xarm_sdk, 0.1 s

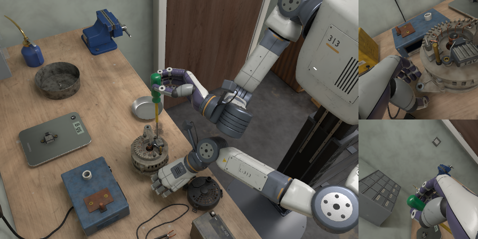R 553 -220 371, 84 -54 -4, -54 -84 5, 19, tips 16 33 123, 20 68 125, 4 66 124, -13 65 122, -28 64 109. L 579 -114 52, 0 -28 -96, -100 1 0, 44, tips 15 -17 124, 21 -76 125, 4 -76 125, -12 -76 122, -28 -79 109. Base. Camera 833 280 914, -38 -52 -77, -85 53 6
right.set_servo_cartesian([553.2, -220.1, 370.6, 129.7, -86.2, 17.6])
right.set_gripper_position(168)
right.move_thumb(16.1, 33.1, 122.5)
right.move_index(20.1, 67.8, 125.3)
right.move_middle(3.9, 66.4, 124.3)
right.move_ring(-13.0, 65.0, 122.1)
right.move_little(-27.8, 64.1, 109.3)
left.set_servo_cartesian([578.8, -114.0, 51.7, 180.0, -16.2, -90.7])
left.set_gripper_position(392)
left.move_thumb(15.2, -17.0, 124.3)
left.move_index(20.7, -76.5, 125.1)
left.move_middle(4.2, -76.1, 125.0)
left.move_ring(-12.4, -76.5, 122.0)
left.move_little(-27.7, -78.8, 109.2)
base.move(0.0, 0.0, 0.0)

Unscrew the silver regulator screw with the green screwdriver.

right.set_servo_cartesian([553.6, -219.2, 367.7, 128.4, -86.4, 12.6])
right.set_gripper_position(38)
right.move_thumb(15.0, 57.2, 112.5)
right.move_index(21.1, 52.8, 121.3)
right.move_middle(4.4, 57.9, 121.2)
right.move_ring(-13.0, 62.0, 122.1)
left.set_servo_cartesian([578.7, -115.1, 51.9, 180.0, -16.2, -90.8])
left.set_gripper_position(388)
left.move_thumb(15.1, -16.9, 124.3)
left.move_middle(4.1, -76.8, 125.5)
left.move_ring(-12.4, -76.6, 122.0)
left.move_little(-27.6, -79.2, 109.1)
base.move(-0.1, 0.0, 0.0)
